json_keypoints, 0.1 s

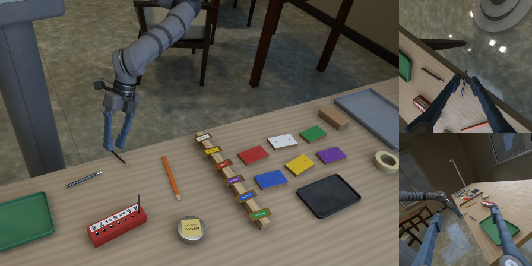R 394 -311 995, 44 89 -7, 85 -44 -28, 124. L 439 123 776, 20 -34 -92, -15 92 -37, 26. Camera 1124 -188 1501, -54 52 -66, 61 78 11
{"right": {"points": [341.0, -418.8, 1003.1, 332.7, -279.7, 1015.2, 455.2, -343.3, 974.2]}, "left": {"points": [415.1, 163.7, 886.0, 435.6, 143.6, 767.2, 442.3, 101.5, 784.4]}}

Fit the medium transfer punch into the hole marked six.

{"right": {"points": [341.2, -418.6, 1003.1, 332.8, -279.5, 1015.2, 455.3, -343.0, 974.2]}, "left": {"points": [390.1, 187.7, 870.5, 422.7, 143.8, 761.2, 428.7, 106.7, 787.6]}}
